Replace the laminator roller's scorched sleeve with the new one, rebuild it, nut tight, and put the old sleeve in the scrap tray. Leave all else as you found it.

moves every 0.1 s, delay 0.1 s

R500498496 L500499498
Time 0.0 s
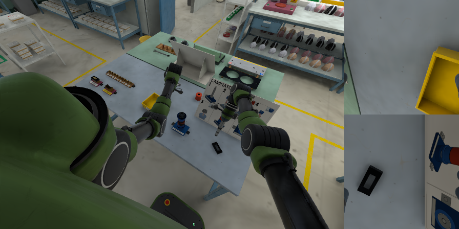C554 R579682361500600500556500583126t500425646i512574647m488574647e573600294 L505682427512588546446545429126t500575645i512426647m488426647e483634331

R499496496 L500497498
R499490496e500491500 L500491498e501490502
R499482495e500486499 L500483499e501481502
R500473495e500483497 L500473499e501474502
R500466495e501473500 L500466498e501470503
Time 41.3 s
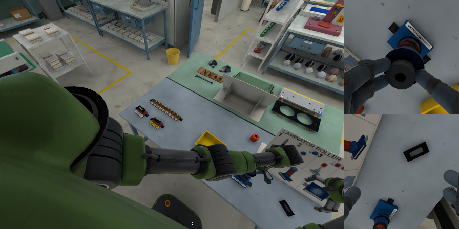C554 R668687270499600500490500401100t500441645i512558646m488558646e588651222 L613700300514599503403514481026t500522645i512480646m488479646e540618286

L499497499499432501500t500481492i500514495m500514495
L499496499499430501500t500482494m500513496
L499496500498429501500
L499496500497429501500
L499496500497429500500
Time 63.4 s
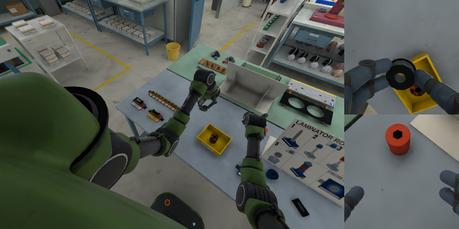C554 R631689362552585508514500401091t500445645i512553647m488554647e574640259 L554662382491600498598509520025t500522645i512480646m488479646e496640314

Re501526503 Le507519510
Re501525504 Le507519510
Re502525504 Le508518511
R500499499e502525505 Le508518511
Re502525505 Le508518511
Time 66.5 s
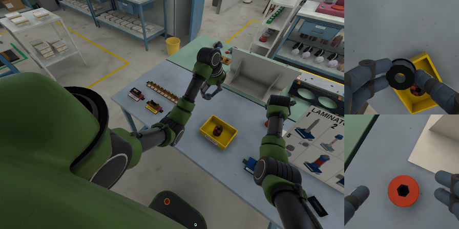C554 R656675367553585493487500401068t500457645i512542647m488542647e587623275 L553640382491600498598509520025t500522645i512480646m488479646e501634322

R499529499t500512500i500488500m500488500
R499527499t500512500i500488500m500488500
R499518499t500507500i500493500m500493500
Rt500507499i500495499m500495499
R499503498t500514496i500489497m500489497
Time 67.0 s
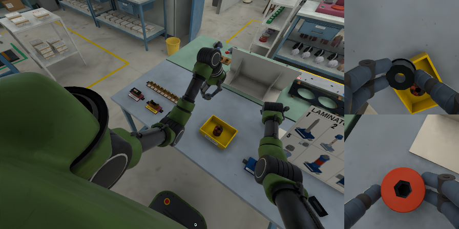C554 R656683367553585493487500401045t500470645i512531647m488532647e588622276 L553640382491600498598509520025t500522645i512480646m488479646e501634322

R499501498t500522492i500482495m500482495
Rt500520493i500484496m500483496
Rt500520493i500483496m500482496
Rt500519494
hold
R499490498t500518494i500484496m500483496
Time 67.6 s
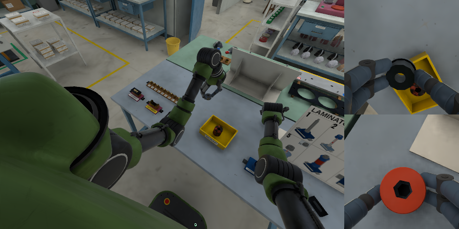C554 R656683367553585494487501401039t500473644i512529646m488530646e588622276 L553640382491600498598509520025t500522645i512480646m488479646e501634322

R499473497t500518495
R496455492500498500500
R489442482500495500500
R480443467500490500500t500517495i500485497m500484497
R470451451500485500500i500486497m500485497
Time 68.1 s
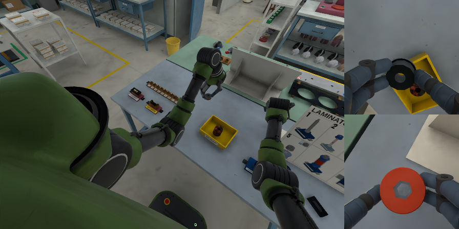C554 R653666361553585497493501400040t500472644i512529646m488529646e585629269 L553640382491600498598509520025t500522645i512480646m488479646e501634322

R463461440500481500500
R459468433500479500500
R458470431499478499500t500516496i500487497
R458472430499478500500m500486497
R457472431499477500500t500515496
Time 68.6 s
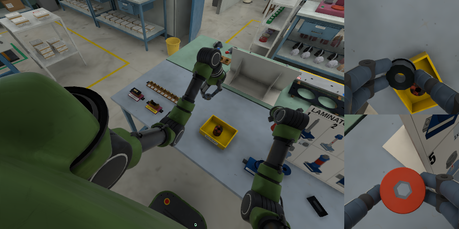C554 R638654338552585511519501402040t500472644i512529646m488529646e576647247 L553640382491600498598509520025t500522645i512480646m488479646e501634322

R457473431499477500500
R460474435499479500500
R466478444499482500500
R475483458499487500500
R485490475
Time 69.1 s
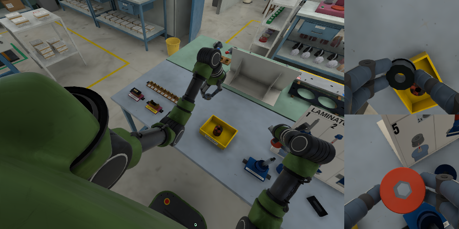C554 R623645314547584526547501411040t500472644i512529646m488529646e570654230 L554640382491600498598509520025t500522645i512480646m488479646e501634323

hold
hold
R498499498
hold
hold
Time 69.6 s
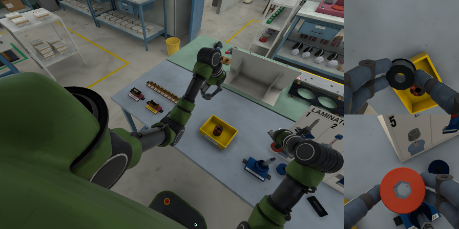C554 R622644312547585526548500412040t500472644i512529646m488529646e569655229 L554640382491600498598509520025t500522645i512480646m488479646e501634322

hold
Rt500514496i500488497m500487497
R500500499e499497498 L499500499e500497500
Re498494496 Le499495498
Re496491494 Le498492497
Re495488492 Le497490496
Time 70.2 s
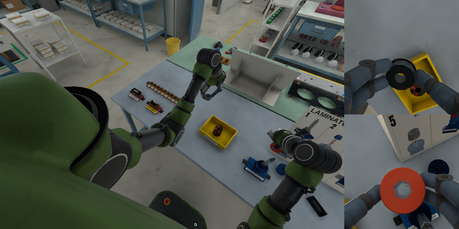C554 R622647312547585526548500412040t500472644i512529646m488529646e568656227 L554643382491600498598509520025t500522645i512480646m488479646e501635322

Re494486491 Le497488495
Re494484490 Le496487494
Re493482489 Le496486494
Re493480488 Le495484493
Re492478488 Le495482493
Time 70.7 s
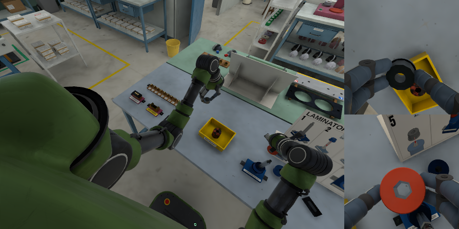C554 R622654312547585526548500412040t500472644i512529646m488529646e566656223 L554650382491600498598509520025t500522645i512480646m488479646e499637319

Re492476487 Le495481492
Re492475488 L499500499e495480492
Re492474488 Le495479492
Re493474489 Le495478493
Re493473489 Le495478493
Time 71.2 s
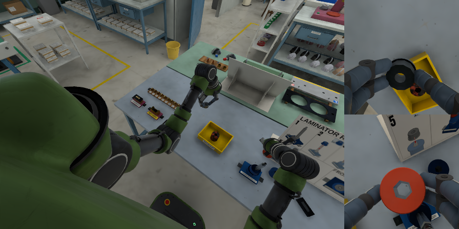C554 R622664312547585525548500412040t500472644i512529646m488529646e562657218 L554661382491600498598509520025t500522645i512480646m488479646e496640316

Re493473490 Le495477493
Re494472490 Le495477493
Re494472491 Le496476494
Re495472492 Le496476494
Re495472493 Le496476495
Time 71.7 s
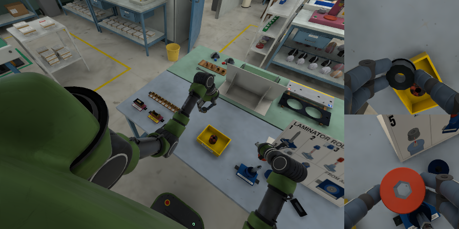C554 R622677312547585525548500412040t500472644i512529646m488529646e560659214 L554673382491600498598509520025t500522645i512480646m488479646e494644313

Re496472493 Le497476495
Re496472494 Le497475496
Re497472495 L500498499e497475496
Re497472496 Le498475496
Re498475497 Le498477497
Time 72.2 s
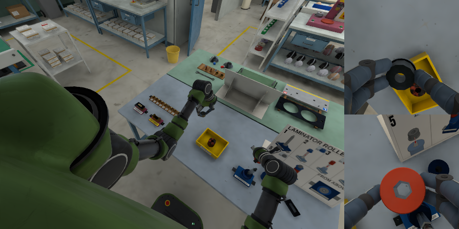C554 R622687312547585525548500412040t500472644i512529646m488529646e558658211 L554683382491600498598509520025t500522645i512480646m488479646e493645311

Re498479498 Le499480498
R499498499e499483499 L499498499e499484499
Re500486499 Le500487500
hold
R499498499e500491500 L499498499e500491500
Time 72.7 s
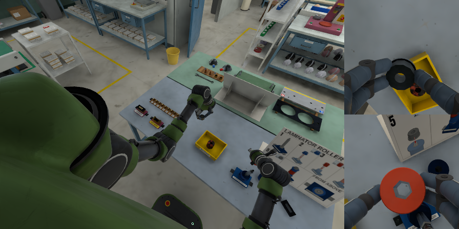C554 R622695312547585526548500412040t500472644i512529646m488529646e557658210 L554691382491600498598509520025t500522645i512480646m488479646e492646310

hold
hold
hold
hold
R490492484500495500500
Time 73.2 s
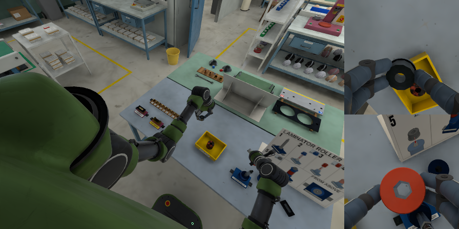C554 R622696312547585526548500412040t500472644i512529646m488529646e557658210 L554692382491600498598509520025t500522645i512480646m488479646e492646309

R482485470500490500500
R476481460500487500500
R476481461500487500500
R482486472500490500500
hold
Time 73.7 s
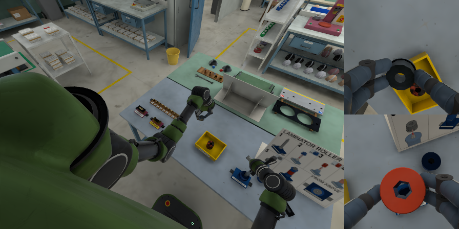C554 R614690300542585532560500420040t500472644i512529646m488529646e550657200 L554692382491600498598509520025t500522645i512480646m488479646e492646310

R497497495500498500500
R499499499
hold
hold
hold
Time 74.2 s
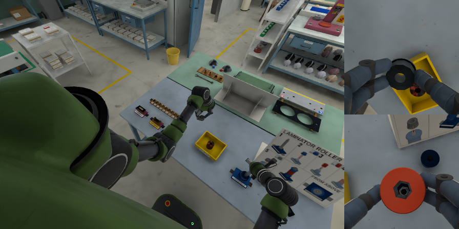C554 R613690299542585533562500421040t500472644i512529646m488529646e548657199 L554692382491600498598509520025t500522645i512480646m488479646e492645309

hold
R498498497
hold
hold
hold
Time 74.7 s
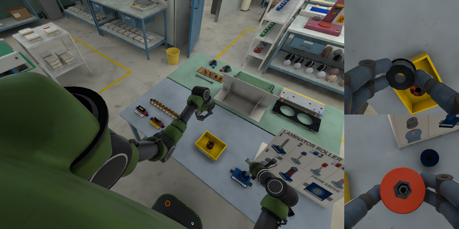C554 R613689299542585533561500421040t500472644i512529646m488529646e548657199 L554692382491600498598509520025t500522645i512480646m488479646e492645309

hold
R499504499499500501500
R499510500497501502500
R500515500
R500517500
R500518499
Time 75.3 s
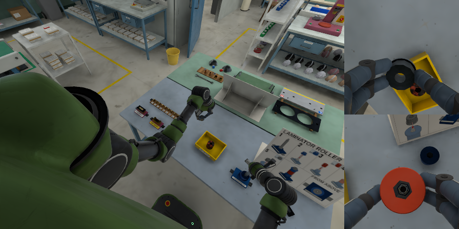C554 R613694299540586530561499421040t500472644i512529646m488529646e549657200 L554692382491600498598509520025t500522645i512480646m488479646e492645309

R499519499
R499526498
R499533499
R499541499
R499542499
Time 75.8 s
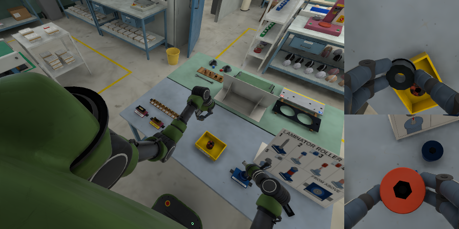C554 R613705299540586530561499421040t500472644i512529646m488529646e549657199 L554692382491600498598509520025t500522645i512480646m488479646e492646309

R499536499
R499527498
R499516498
hold
hold
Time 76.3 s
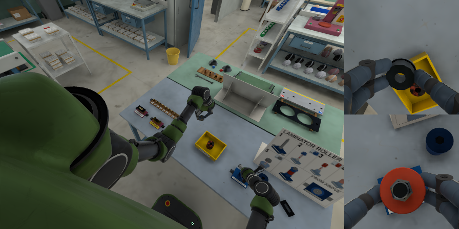C554 R613716299541586530561499421040t500472644i512529646m488529646e549657199 L554692382491600498598509520025t500522645i512480646m488479646e492645309

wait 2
R500500499t500507499i500494499m500493499
R500499499t500501500i500500501m500500501
Rt500499500i500502500m500502500
R500496499t500497500i500503500m500503500
R500484499t500497500i500504500m500504500
R500468499t500492500i500508500m500508500
R500451499t500484500i500515500m500515500
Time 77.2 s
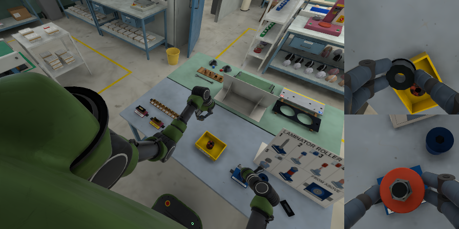C554 R613712299540586530561499421050t500467645i512534647m488534647e549657199 L554692382491600498598509520025t500522645i512480646m488479646e492645309

R502443499500502502500t500477501i500522500m500522500
R516451499498512508500t500479501i500520500m500520500
R533467499496523515500t500486500
R549492499495534522500
R558512499494540526500
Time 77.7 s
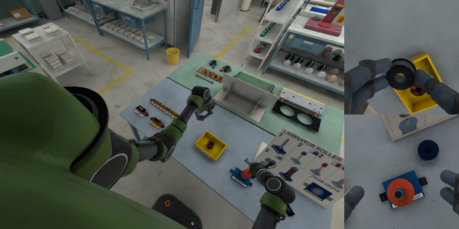C554 R619696299535591523549503413097t500442646i512556647m488557647e555658207 L554692383491600498598509520025t500522645i512480646m488479646e492645310

R561527498493543528500
R560535497493542527500
R551544497495536523500
R539551497496528517500
R523552497498518510500
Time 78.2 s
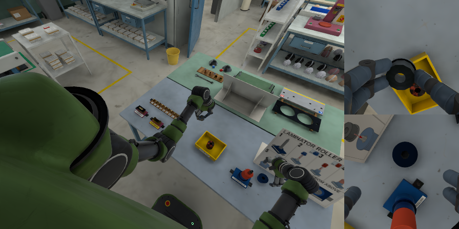C554 R641709298506600502494503400099t500441646i512557647m488558647e572655223 L553692382491600498598509520025t500522645i512480646m488479646e491646309

R511546498
R503531498
R500516499500501500500
hold
hold
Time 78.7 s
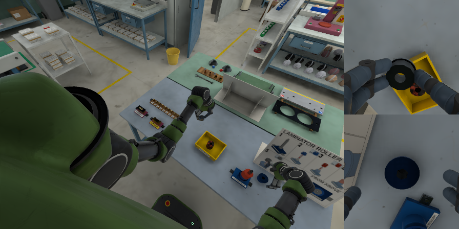C554 R646724297500600500482500402100t500441646i512557647m488558647e577654225 L553692382491600498598509520025t500522645i512480646m488479646e492646309

hold
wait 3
R499499501
hold
hold
hold
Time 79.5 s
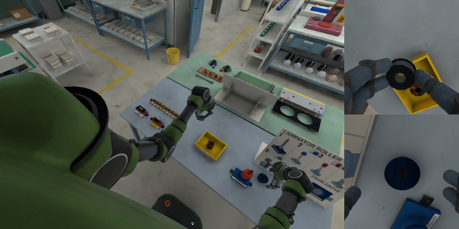C554 R646724298500600500482500402100t500441646i512557647m488558647e577654226 L553692382491600498598509520025t500522645i512480646m488479646e492646309

hold
R499512499t500508500i500493500m500493500
R500523498t500512500i500489500m500489500
R500530498500500499500t500512500i500489500m500489500
R500530499t500512500i500489500m500489500
R500528499t500512500i500489500m500489500
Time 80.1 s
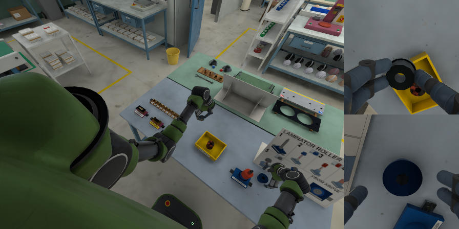C554 R646732297500600500482500402075t500454646i512546647m488547647e578654227 L553692382491600498598509520025t500522645i512480646m488479646e492646309

R499526499t500512500i500489500m500489500
R499518499t500512500i500488500m500488500
Rt500511500i500488500m500488500
Rt500505500i500494500m500489500
R499500499t500505500i500494500m500494500
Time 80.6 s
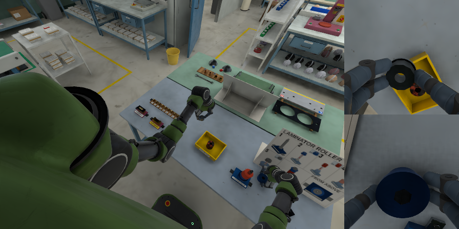C554 R646739297500600500482500402043t500470646i512530647m488531647e580653228 L553692382491600498598509520025t500522645i512480646m488479646e492646309

Rt500503499i500497499m500498499
Rt500510497i500493498m500494498
Rt500516495i500489497m500489497
Ri500489497m500488497
R499489499i500488497m500487497
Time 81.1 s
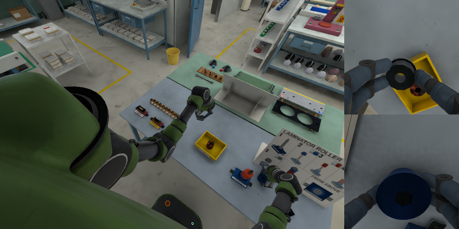C554 R646739297500600500482500402040t500473645i512529646m488530647e580653228 L553692382491600498598509520025t500522645i512480646m488479646e492646309

R499472499
R499451500m500488497
R499434499
R495424499500499500500
R490419499500498500500
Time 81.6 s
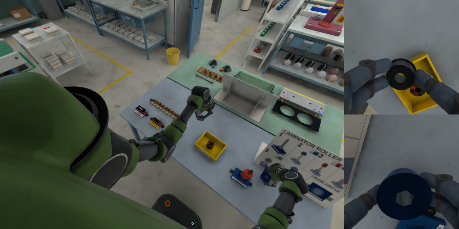C554 R646724298501600501482501402039t500473644i512528646m488530647e576654225 L553692382491600498598509520025t500522645i512480646m488479646e492646309

R479421500500495501500
R466426501499492501500
R451439502499487501500
R437453503499484500500
R432474503500482500500
